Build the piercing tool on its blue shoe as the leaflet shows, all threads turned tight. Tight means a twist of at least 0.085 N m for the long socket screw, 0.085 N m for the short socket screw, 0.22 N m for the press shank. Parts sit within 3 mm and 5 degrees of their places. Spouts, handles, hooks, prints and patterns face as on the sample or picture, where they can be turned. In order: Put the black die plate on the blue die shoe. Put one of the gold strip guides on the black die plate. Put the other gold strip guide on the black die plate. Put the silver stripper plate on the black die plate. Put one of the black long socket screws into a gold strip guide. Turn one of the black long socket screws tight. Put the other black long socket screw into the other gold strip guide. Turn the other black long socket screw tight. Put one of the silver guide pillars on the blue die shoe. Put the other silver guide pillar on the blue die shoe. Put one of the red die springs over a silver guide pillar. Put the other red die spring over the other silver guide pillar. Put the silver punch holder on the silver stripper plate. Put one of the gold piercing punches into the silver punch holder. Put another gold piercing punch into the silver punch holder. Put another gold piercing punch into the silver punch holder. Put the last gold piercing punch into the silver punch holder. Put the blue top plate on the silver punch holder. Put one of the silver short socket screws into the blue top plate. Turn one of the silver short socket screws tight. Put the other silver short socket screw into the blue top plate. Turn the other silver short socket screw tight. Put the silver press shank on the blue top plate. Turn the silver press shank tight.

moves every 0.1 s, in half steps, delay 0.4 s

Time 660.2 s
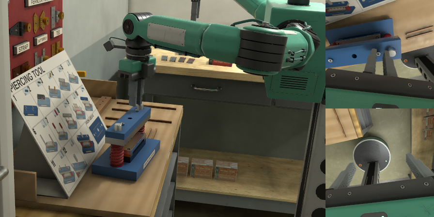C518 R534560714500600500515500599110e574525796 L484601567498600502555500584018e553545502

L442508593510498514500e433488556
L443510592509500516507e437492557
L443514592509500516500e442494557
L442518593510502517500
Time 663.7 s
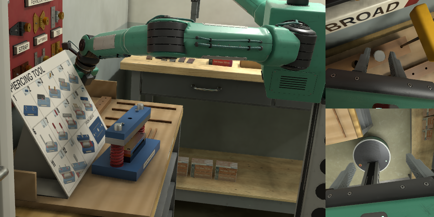C518 R534560715500600500515500599110e574525796 L426624642460587530561500580040e506553555

hold
hold
hold
hold
hold
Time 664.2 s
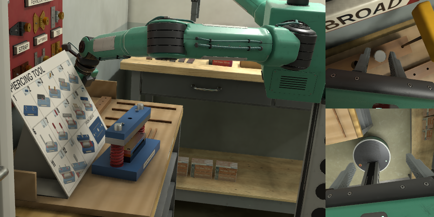C518 R534560715500600500515500599110e574525796 L426624641460587530561500580029e506553555

L503484499
L505470496500498500500
L515458481500486500500
L528452463500472500500
L543446444500466500500e524452458
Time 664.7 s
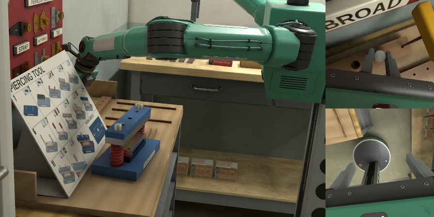C518 R534560715500600500515500599110e574525796 L426623642460587530561500580023e506552555

L556446429500466500500
L562450419500466500500
L562456416500464500500
L563460415500464500500
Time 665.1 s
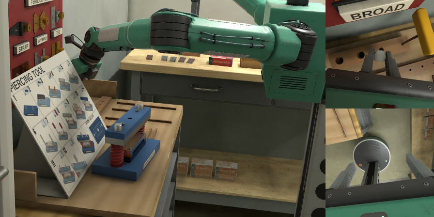C518 R534560715500600500515500599110e574525796 L431614634456587523546500589023e510544548

L564462413498464499500
L563464410499464497500
L560466408501462498500
L561470406500462500500e555496443
